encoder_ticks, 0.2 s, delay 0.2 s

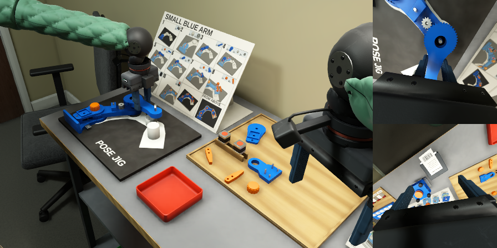R joints 111 71 -86 131 -69 103 -99, 526 -330 299, 0 0 -100, 32 95 0, 110. L joints 108 61 -115 114 94 -78 -36, 701 346 73, -1 0 -100, 100 6 -1, 33. Torso joints 608. Base. Camera 160 -435 663, 56 59 -58, 73 -68 1
3316,2860,1064,3542,1262,3220,921,110,3276,2743,743,3340,3123,1158,1635,33,608,0,0,2048

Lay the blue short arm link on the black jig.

3316,2860,1064,3542,1262,3220,921,110,3267,2742,743,3338,3119,1165,1635,0,608,0,0,2048
